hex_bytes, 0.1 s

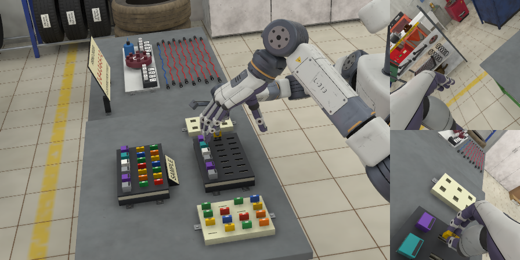R -1 991 1748, 0 100 2, -14 -2 99, 4, tips 15 38 124, 23 57 126, 6 57 125, -10 42 56, -22 42 51. L 37 557 985, 0 100 0, 100 0 3, 96, tips 15 12 123, 21 -106 124, 4 -106 125, -13 -107 122, -28 -104 102. Base. Camera 1922, -4 49 87, 100 8 0

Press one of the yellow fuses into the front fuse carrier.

801803808800800800FFF800800800800800800800800800800800800800800800800800800800800800000800800800800800800800800800800800800800800800800800800
